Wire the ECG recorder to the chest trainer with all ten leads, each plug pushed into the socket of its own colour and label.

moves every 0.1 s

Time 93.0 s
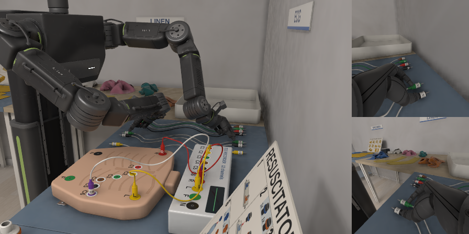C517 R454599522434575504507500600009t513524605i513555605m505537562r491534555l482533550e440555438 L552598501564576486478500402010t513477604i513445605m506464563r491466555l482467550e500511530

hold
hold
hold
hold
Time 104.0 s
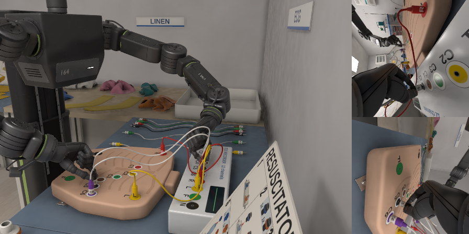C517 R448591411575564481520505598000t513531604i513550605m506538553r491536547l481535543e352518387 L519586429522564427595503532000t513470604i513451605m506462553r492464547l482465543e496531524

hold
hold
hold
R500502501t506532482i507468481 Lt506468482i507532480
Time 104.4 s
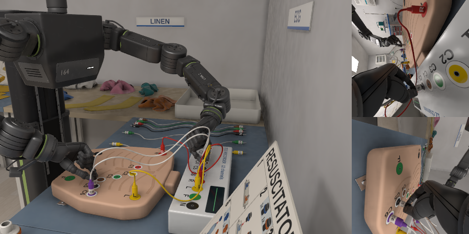C517 R448591411575564481520505598000t513531604i513550605m506538553r491536547l481535543e352518387 L519586429522564427595503532000t513470604i513451605m506462553r492464547l482465543e496531524

R500503501t507533481i508467479 L500504500t507467481i508533479
R500504501 L500505500i508534478
R501505501 L500506500t507467481
R501506500 L501507501
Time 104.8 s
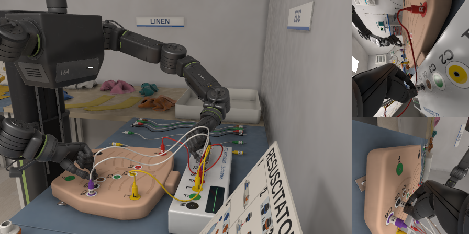C517 R448591411575563481520505598000t512531604i513550605m506538553r491536547l481535543e352518387 L519586428522564427595503532000t513469604i513451605m506462553r492464547l482465543e496531524

R501507499 L501508500
R501508499 L501509500
R501508499
hold
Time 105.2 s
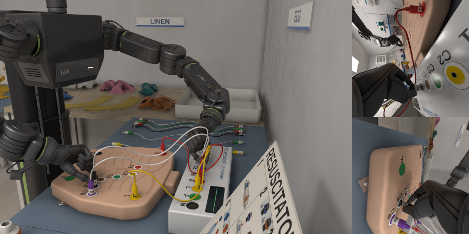C517 R448593411575564481520505598000t516531604i513549605m506538553r491536547l481535543e353519386 L519587428522564427595503532000t511469604i513451605m506462553r492464547l482465543e495531524

L501507500
hold
hold
hold
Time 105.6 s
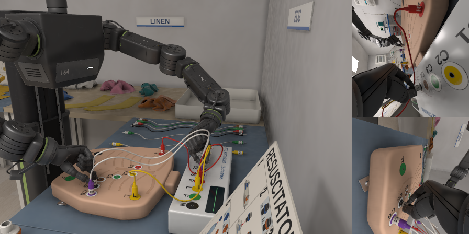C517 R448593411575564481520505598000t516531604i513549605m506538553r491536547l481535543e353519386 L519588428522564427595503532000t512469604i513451605m506462553r492464547l482465543e495532523

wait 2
Lt509467481
R500501501t501518493i503481492
R500499501t500499500i500499500
R500497501i499501500
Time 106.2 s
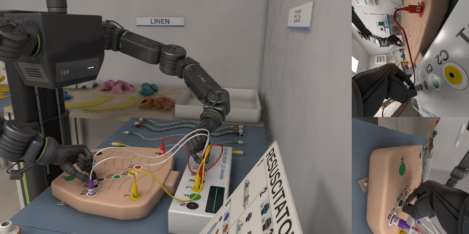C517 R448593411575564481520505598001t516530604i517550606m506538553r491536547l481535543e353518386 L519588428522564427595503532000t512469604i513451605m506462553r492464547l482465543e495532524

R501495502t501499500i497501500
R501492503t500499499i499501499
R501488503t500498499i499502499
R501487502t500497499i499503499 Lt510467481
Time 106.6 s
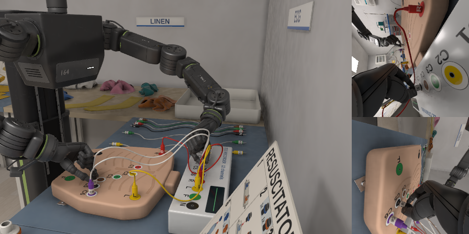C517 R448591411575564481520505598004t516528604i514552605m506538553r491536547l481535543e352518387 L519588428522564427595503532000t512469604i513451605m506462553r492464547l482465543e495532524

R501487502i499502500
R500490501t500499500i500499500
Rt499498501i500499501m500499504r500500502l501498502
Rt498499501m500500505r500498505l500499502
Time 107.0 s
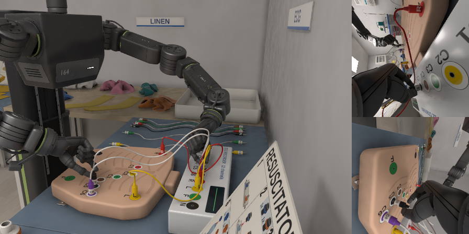C517 R448587411575564481520505598007t516525604i513553605m506537553r491536548l482535543e351516387 L519588428522564427595503531000t512469604i513451605m506462553r492464547l482465543e495532524

R501498501t497499500i500501500m500498505r500499503l501499505
Rm500500505r500498504l500500503
Rt498500500m500500504r500498503
Rm499501504l500500501
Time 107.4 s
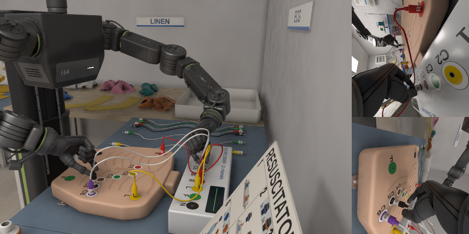C517 R448587411575564481520505598008t513524604i513554605m506536560r492534553l482534547e351516387 L519588428522564427595503531000t512469604i513451605m506462553r492464547l482465543e495532524

Rr500500502l500500501
hold
R501501501l500500501
Rr500501501
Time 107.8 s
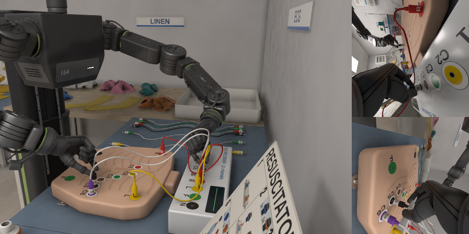C517 R448587411575564481520505598008t513524604i513555605m505537562r492533555l482534549e351516387 L519588428522564427595503531000t513469604i513451605m506462553r492464547l482465543e495532524

Rr500500501
R501500500
Rl501500501 Lt511467481i509534479
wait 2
R500500501t500502500i500498500l500499500
R499501502t500505500i500496500
R499502502
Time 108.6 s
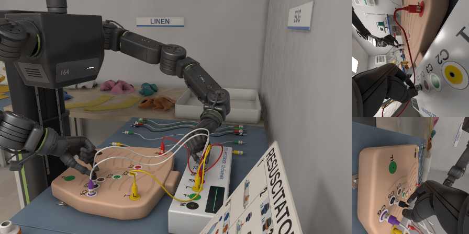C517 R448587411575564481520505598006t513526604i513553605m505537562r492533556l482533550e351516387 L519588428522564427595503531000t514469604i513451605m506462553r492464547l482465543e495532524

R500502501t500504500i500496500
Rt500504500i500496500
R501502500t500504500i500496500
Rt500499500i500495500
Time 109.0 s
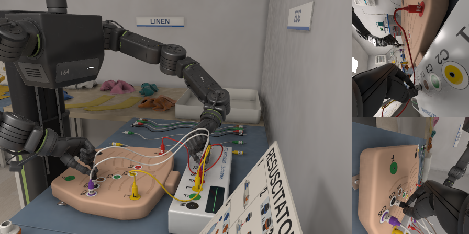C517 R448588411575564481520505598001t512530605i513549606m505537562r492533556l482533550e351516387 L519588428522564427595503531000t514469604i513451605m506462553r492464547l482465543e495532524

Rt501504498i501496498r500500499
Rt502510496i502491496m501500498r500500498l500501498
Rt503517494i503487494m501500497r500500497l501500498
Rt503518493i503485493
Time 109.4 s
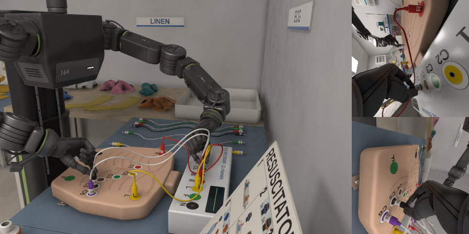C517 R448588411575564481520505598000t512531604i514548605m505537561r492533554l482533548e352516387 L519588428522564427595503531000t514469604i513451605m506462553r492464547l482465543e495532524

Rm500500497r500500498l501500498
Ri502484493m500500497r500500498
Rt501514495i500486495r500500498l500500498
Rt500509497i498491497m500500497r500500498l500500498 L501504501
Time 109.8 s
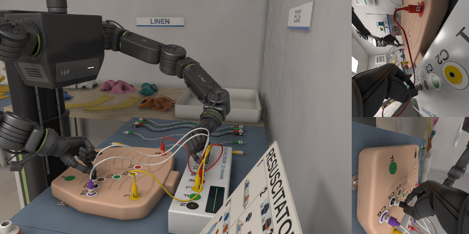C517 R448588412575564481520505598000t512532604i519548605m506537557r492533552l483533546e352516387 L519588428522564427595503531000t514469604i513451605m506462553r492464547l482465543e495532523

Rt501511496i496489496r500500498
hold
R501503499t502507498i501494498r500501499l500501499
R501506499
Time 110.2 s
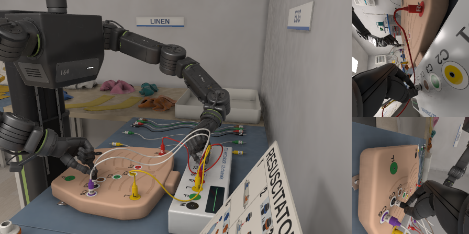C517 R448588411575564481520505598000t511531604i514547605m506537555r492533550l482533545e352516387 L519588428522564427595503531000t514469604i513451605m506462553r492464547l482465543e495532523

R501508498m500500502r500502501l500500501
R501509498
R501509498t504509498i501491497
R502510499
